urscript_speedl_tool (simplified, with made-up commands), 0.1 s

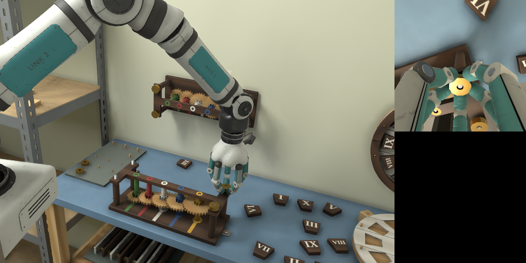R 116 563 840, -1 100 0, -12 0 -99, 21, tips 0 -19 146, 19 -6 146, 11 15 146, -11 15 146, -18 -6 146. Base. Camera 688, 3 43 90, 100 -6 0

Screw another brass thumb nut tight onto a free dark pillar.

speedl(in_tool([0.000, 0.000, 0.000, -0.01, 0.04, 2.02]), a=5)
rq_move(246)
set_thumb([0.000, -0.061, 0.040])
set_index([0.090, -0.018, 0.065])
set_middle([0.059, 0.056, 0.055])
set_ring([-0.059, 0.066, 0.061])
set_little([-0.095, -0.006, 0.069])
set_base([0.000, 0.000, 0.00])
